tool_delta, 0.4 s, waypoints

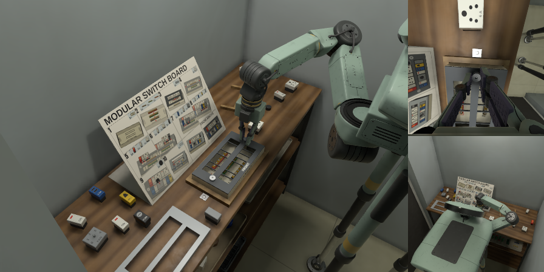R 155 700 739, 0 100 0, 85 0 -52, 16. Base. Camera 1566, 1 69 73, 100 -1 0

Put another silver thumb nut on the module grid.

R500500496500500469484 B500500500
